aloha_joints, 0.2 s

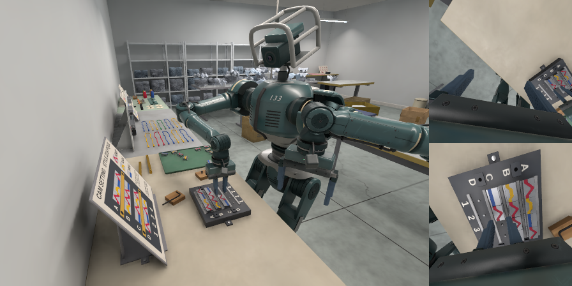R joints 82 12 -101 105 -101 80 16, 350 24 65, 0 0 -100, 98 -19 0, 26. L joints 136 90 -121 133 -80 100 -113, 297 350 232, 0 0 -100, 39 -92 0, 110. Torso joints 420. Base. Camera 752 634 574, -49 -79 -38, -85 53 0
[2.379, 1.565, -2.119, 2.315, -1.393, 1.754, -1.972, 1.00, 1.429, 0.205, -1.756, 1.829, -1.766, 1.399, 0.279, 0.24, 0.420, 0.000, 0.000, 0.000]

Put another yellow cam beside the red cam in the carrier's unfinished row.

[2.379, 1.565, -2.119, 2.315, -1.392, 1.754, -1.971, 1.00, 1.439, 0.375, -1.769, 1.978, -1.788, 1.393, 0.302, 0.31, 0.420, 0.000, 0.000, 0.000]
